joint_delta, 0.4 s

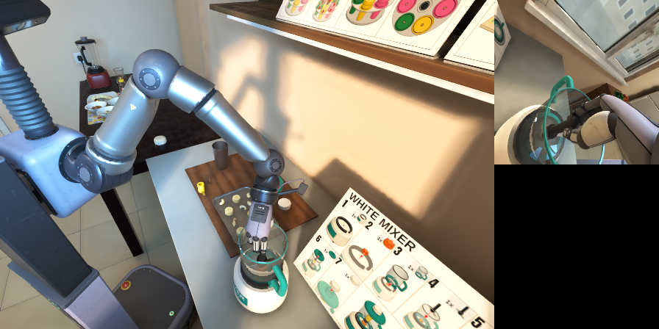R joints 160 27 -65 104 146 58 -56, 131 -555 202, 0 0 -100, -99 -16 0, 6, tips 12 28 104, 19 50 106, 5 43 105, -8 36 47. Torso joints 755. Base. Camera -191 -677 726, 70 35 -62, 44 -90 -1

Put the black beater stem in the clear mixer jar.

R529467493496501540476507t500496500i500504500m500504500r500500500 B500500500
